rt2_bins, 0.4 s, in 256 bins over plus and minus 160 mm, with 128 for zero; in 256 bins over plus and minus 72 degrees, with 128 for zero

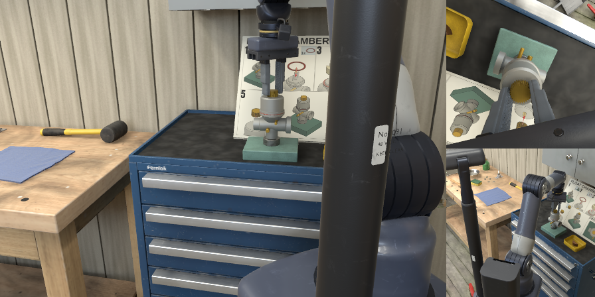R 534 -92 163, 0 0 -100, -8 100 -1, 25. Base. Camera -320 378 366, 87 -35 -34, -38 -93 -2

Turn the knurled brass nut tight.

0 128 128 128 128 128 128 161 128 128 128
